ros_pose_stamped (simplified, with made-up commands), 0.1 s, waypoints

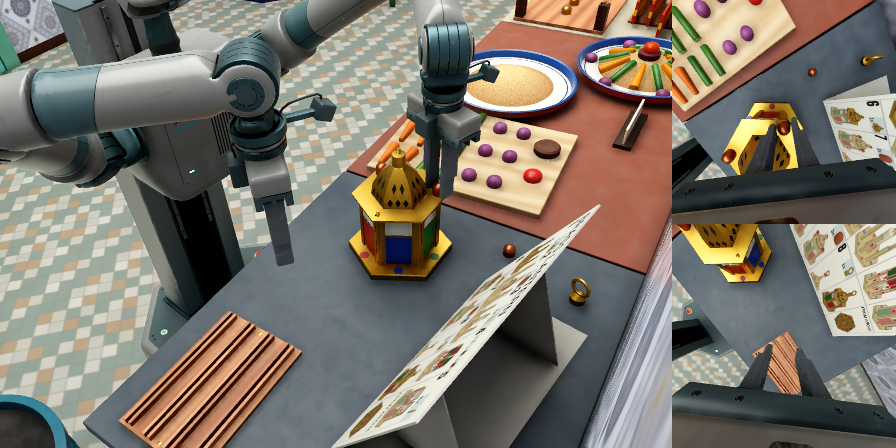R 603 -220 240, 0 0 -100, 82 -58 0, 42. L 651 113 152, 0 1 -100, 96 -27 0, 28. Base. Camera 1076 -572 794, -53 52 -67, 75 66 -8
right_pose: {position: {x: 0.6032, y: -0.2196, z: 0.2405}, orientation: {x: -0.888, y: -0.459, z: 0.000, w: 0.001}}
right_gripper: {position: 0.0424}
left_pose: {position: {x: 0.6508, y: 0.1134, z: 0.1522}, orientation: {x: -0.796, y: -0.606, z: -0.002, w: 0.001}}
left_gripper: {position: 0.0276}
base: {forward: 0.0000, left: 0.0000, turn_left: 0.000}

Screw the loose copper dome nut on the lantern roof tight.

right_pose: {position: {x: 0.6038, y: -0.2195, z: 0.2409}, orientation: {x: -0.887, y: -0.463, z: 0.001, w: -0.001}}
left_pose: {position: {x: 0.6508, y: 0.1132, z: 0.1515}, orientation: {x: -0.943, y: -0.331, z: -0.002, w: 0.001}}
left_gripper: {position: 0.0155}
base: {forward: -0.0003, left: 0.0001, turn_left: 0.000}
